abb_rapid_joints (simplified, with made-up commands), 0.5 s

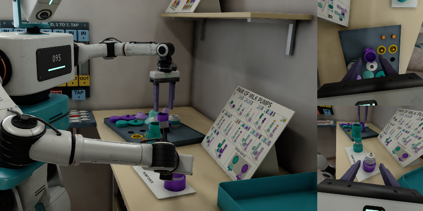R joints 68 34 -81 66 -45 60 -85, 545 -35 96, -5 86 -50, 100 6 0, 74. L joints 85 85 -82 101 90 -94 -28, 390 482 144, 0 0 -100, -70 -72 0, 66. Torso joints 380. Base. Camera 714 -959 529, -23 94 -25, 97 24 3
T_ROB_R: MoveAbsJ [67.7,34.1,-80.7,66.5,-44.6,59.7,-84.6], v10, fine, tool0;
T_ROB_R: g_MoveTo 73.7;
T_ROB_L: MoveAbsJ [85.3,84.7,-81.7,101.4,90.2,-93.8,-27.6], v10, fine, tool0;
T_ROB_L: g_MoveTo 66.2;
Set_torso [380.2];
Set_base [0.0,0.0,0.0];

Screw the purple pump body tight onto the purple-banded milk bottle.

T_ROB_R: MoveAbsJ [67.2,30.7,-82.8,65.4,-44.2,56.4,-84.9], v60, fine, tool0;
T_ROB_L: MoveAbsJ [83.1,85.1,-82.9,101.9,89.3,-90.0,-27.6], v40, fine, tool0;
Set_torso [378.7];
